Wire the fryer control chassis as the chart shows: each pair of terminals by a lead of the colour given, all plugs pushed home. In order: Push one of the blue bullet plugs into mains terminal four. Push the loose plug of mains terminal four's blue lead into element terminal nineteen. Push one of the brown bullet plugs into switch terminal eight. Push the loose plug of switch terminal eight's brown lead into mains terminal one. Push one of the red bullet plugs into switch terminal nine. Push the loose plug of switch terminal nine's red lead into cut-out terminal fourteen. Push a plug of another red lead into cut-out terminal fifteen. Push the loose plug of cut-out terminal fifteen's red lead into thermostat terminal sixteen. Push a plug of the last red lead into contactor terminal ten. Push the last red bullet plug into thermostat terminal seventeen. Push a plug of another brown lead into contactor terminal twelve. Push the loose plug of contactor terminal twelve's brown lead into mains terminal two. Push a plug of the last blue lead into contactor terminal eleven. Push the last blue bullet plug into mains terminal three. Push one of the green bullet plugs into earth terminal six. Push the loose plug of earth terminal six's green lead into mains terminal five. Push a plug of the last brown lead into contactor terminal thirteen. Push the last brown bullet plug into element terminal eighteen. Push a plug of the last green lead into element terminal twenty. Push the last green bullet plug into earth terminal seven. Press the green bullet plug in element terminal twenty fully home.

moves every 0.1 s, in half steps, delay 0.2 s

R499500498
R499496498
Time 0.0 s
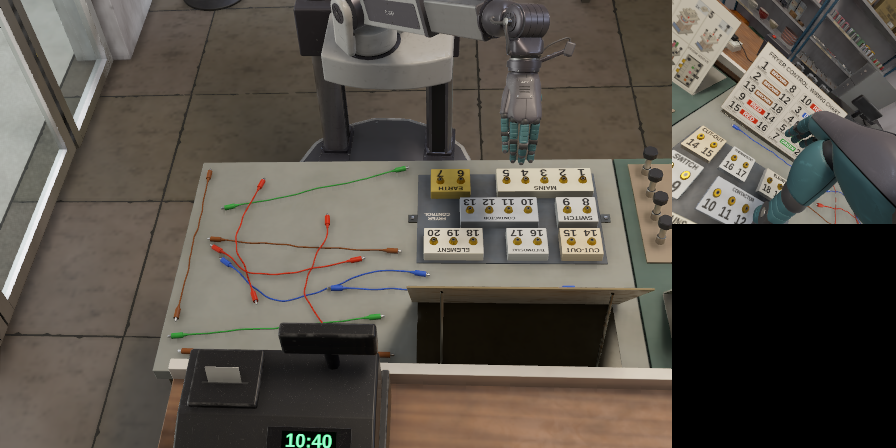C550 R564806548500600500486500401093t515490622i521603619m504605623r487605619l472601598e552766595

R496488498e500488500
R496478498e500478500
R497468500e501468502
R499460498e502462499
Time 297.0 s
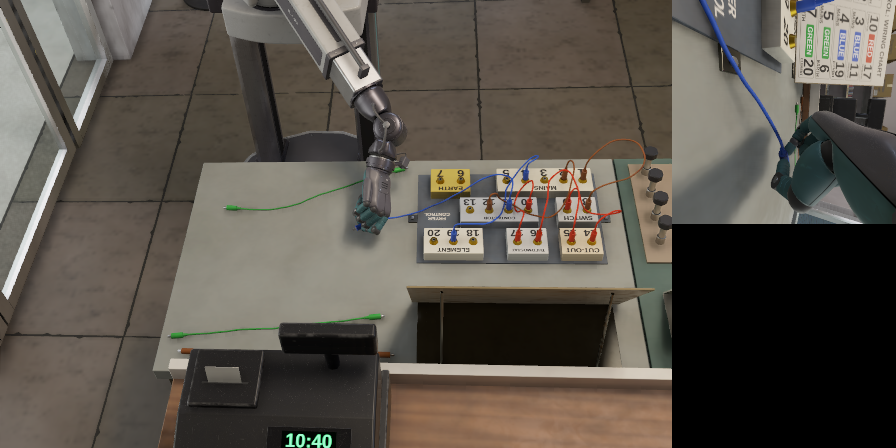C550 R474866547432569475534498406000t518539604i518561605m507533570r492529564l483531556e484818606

R539414509502500467500t500505497i501494497r500500499
R556428514506496466500t500507496i501493496
R570444515508494465500t501508495i502492495
R579464517512492467500t501509495i502491495
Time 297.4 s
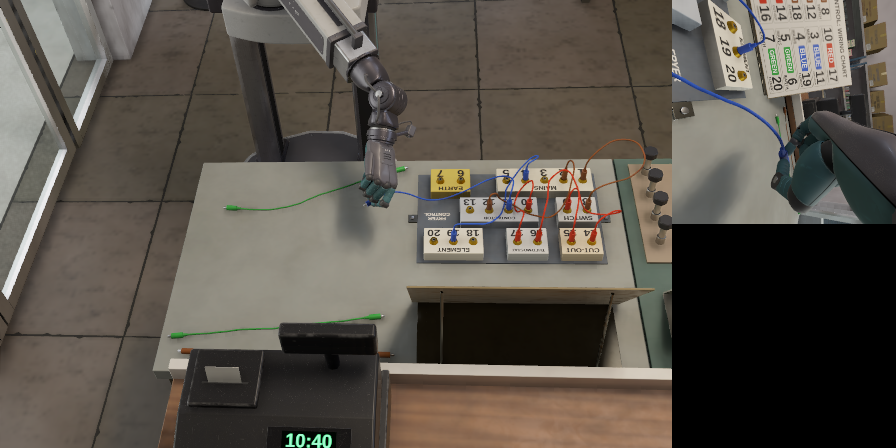C550 R481849549447581475532491406000t518539604i518561605m507533570r492529564l483531556e483799608

R582480518514490467500t502510494i502491495
R584490516516490469500t502511493i502490494
R585498518519488469500
R583502519519488469500
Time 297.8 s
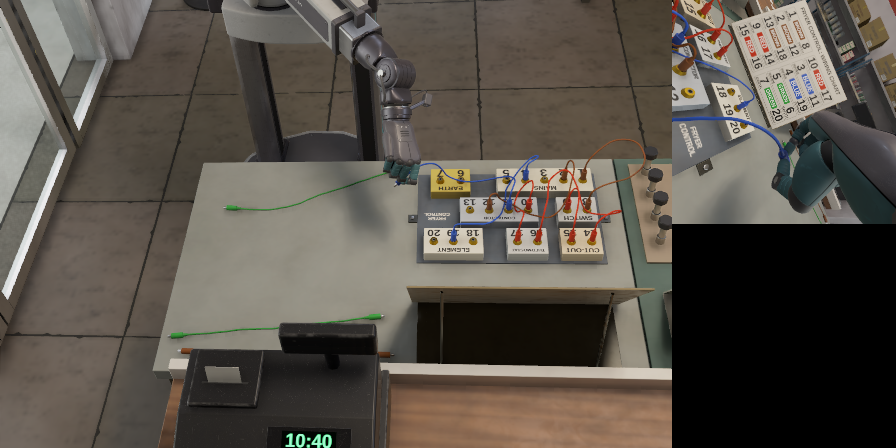C550 R501838554473594480534490407000t517539604i519561604m507533570r492529564l483531556e487789609

R582502518519490469500
R582502518520490468500
R583502519521490469500
R583502519521490469500
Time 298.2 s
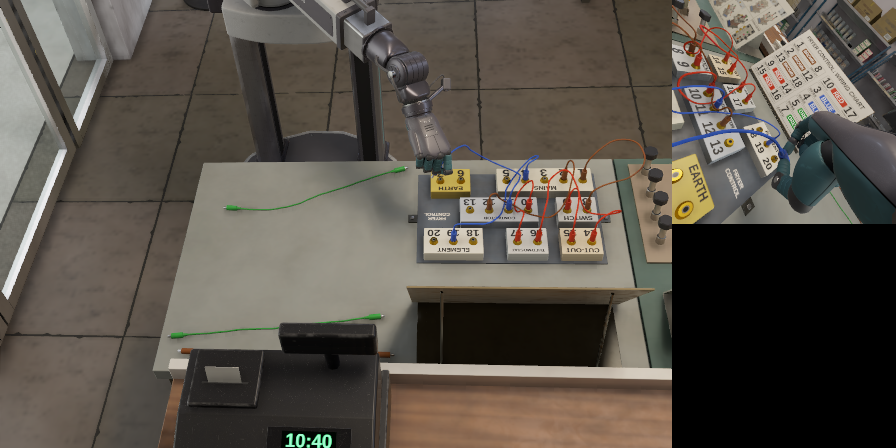C550 R521838559497600492540494409000t518539603i520561604m507533570r492529564l483531556e493786607

R585504518521490469500
R585504518520490471500
R588504518520490471500
R593506522521490469500
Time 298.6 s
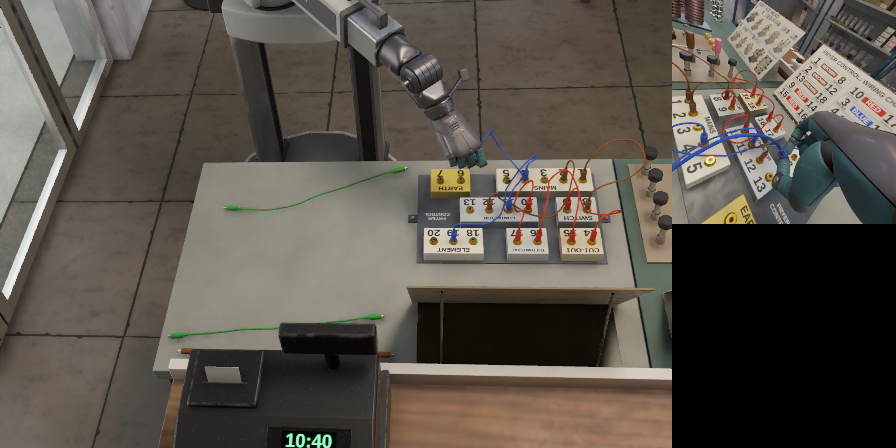C550 R541838564519598508546498411000t518540603i520561604m507533570r492529564l483531556e500787603

R595508520521490469500
R595512520521490472500
R590524521521492475500
R581546519522494479500
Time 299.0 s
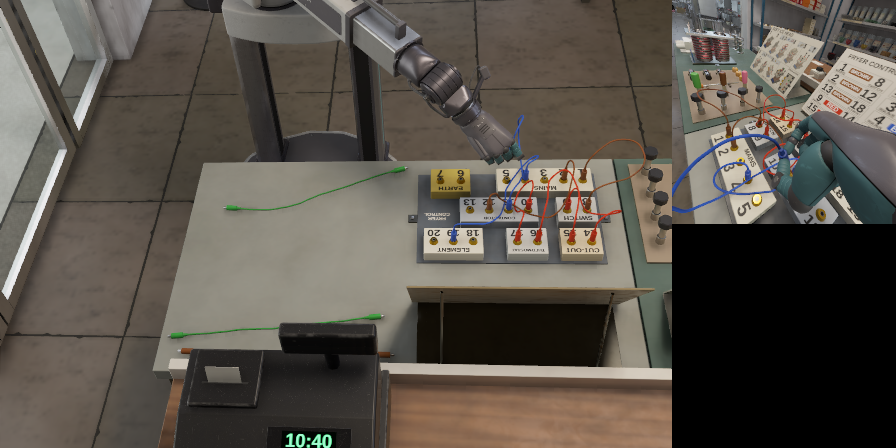C550 R562838569538589524553500415000t518540603i520561604m507533570r492529564l483531556e510791598

R564564515523496484500
R539576507521498491500
R517578502516500497500
R506562501508500501500
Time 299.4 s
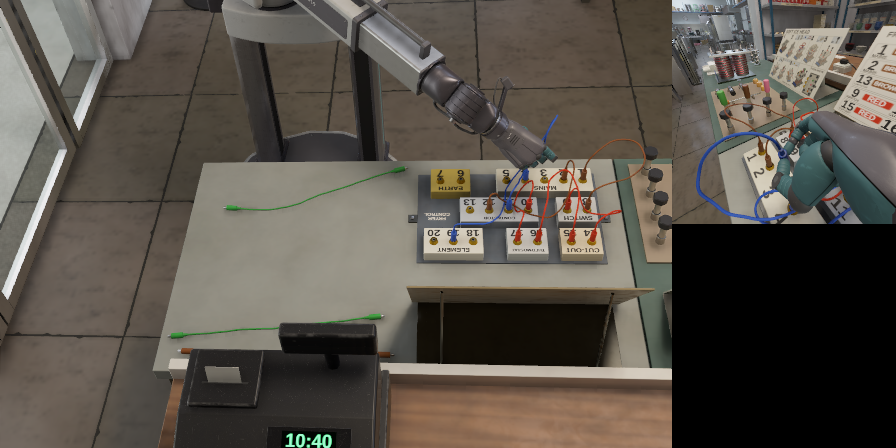C550 R579844574549579538557504418000t518540603i520561604m507533570r492529564l483531556e521803594

R500542500504500502500t501510494
R497522500t501506496i500493496
Rt501504498i500496498
Ri500496498
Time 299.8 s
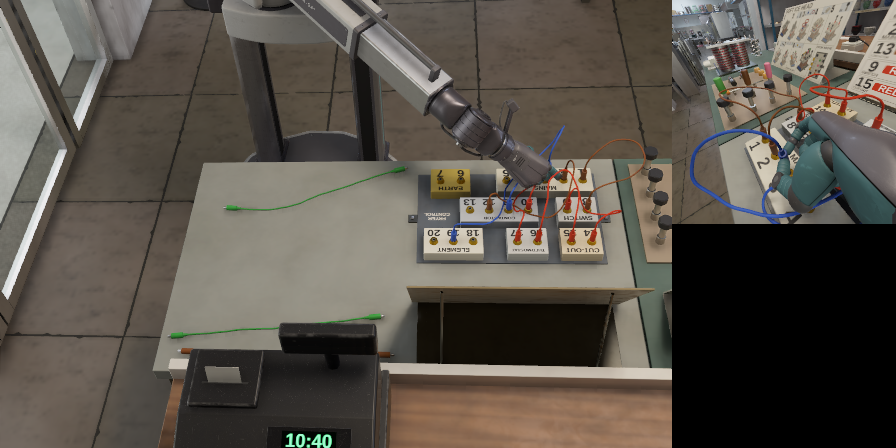C550 R584859575550573546558511419000t518540604i520561604m507533570r492529564l483531556e524815591

hold
hold
hold
hold
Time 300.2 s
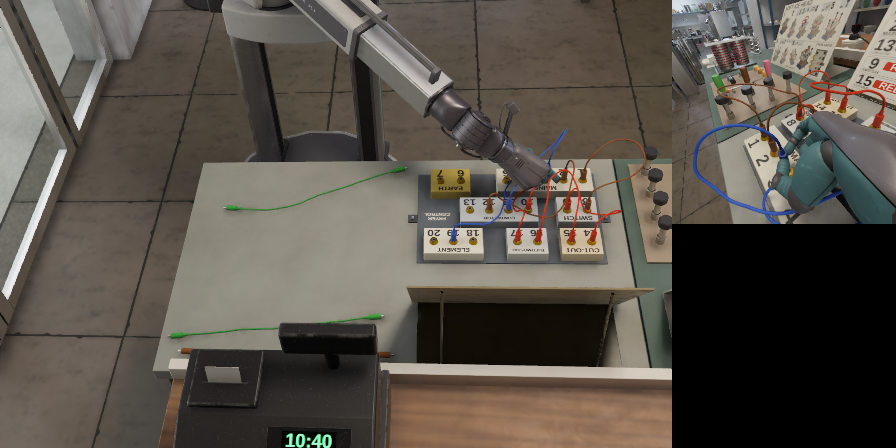C550 R583860575550573546557512419000t518539604i519561604m507533570r492529564l483531556e524815591

R495504497506500498500i501495497
R490508498510500497500t501506497i501494497
R492510496507500496500
R496510498
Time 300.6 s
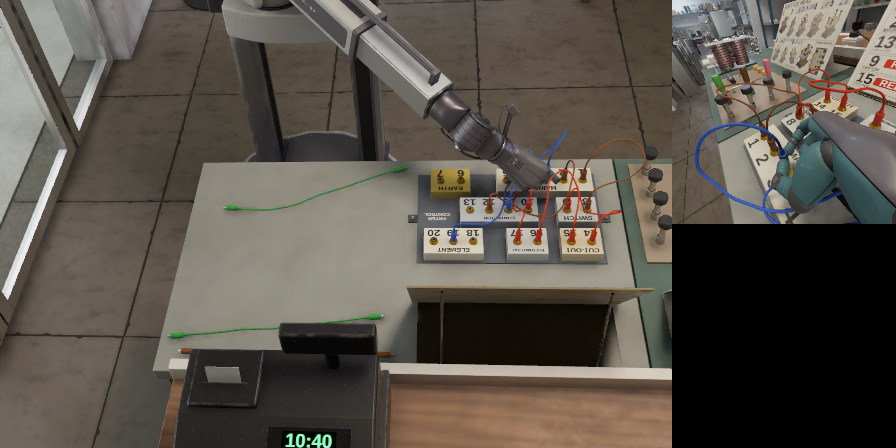C550 R583861575551572548557513419000t518539604i519561604m507533570r492529564l483531556e523816591

R497510500t500507496i501493497
R499510498t500506496i501494497
R499508498t500508495i501493496
Rt501509495i502492496
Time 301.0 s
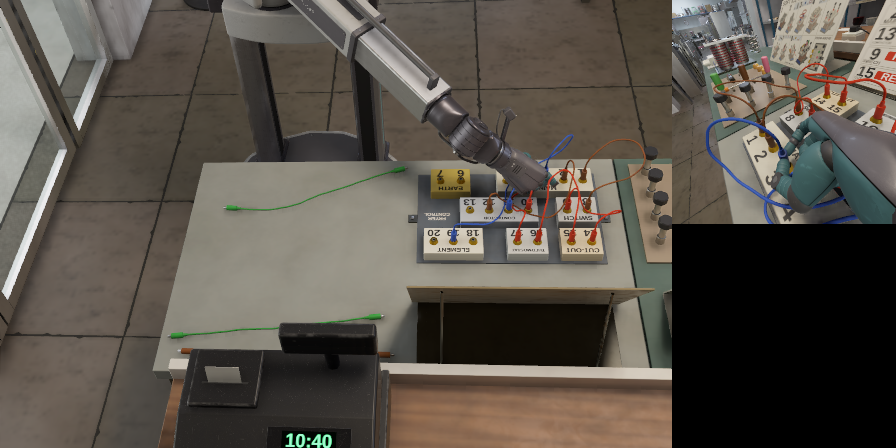C550 R582863575551570549558514420000t518539604i519560604m507533570r492529564l483531556e522818590

Rt501511494i502491495
Rt501512493i502489494
Rt501513492i501488493
R499506498t501514492i501488493
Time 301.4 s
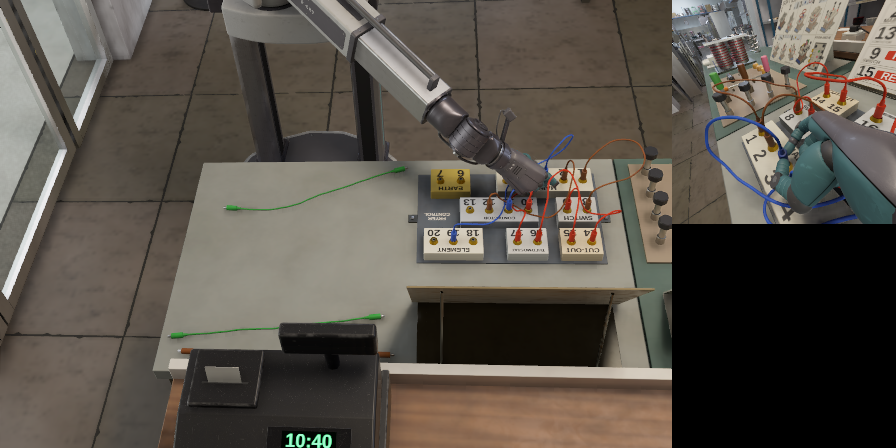C550 R582863575551570549558514420000t519539603i520560603m507533570r492529564l483531556e523819590

R499510498
R499514498
hold
R500510500
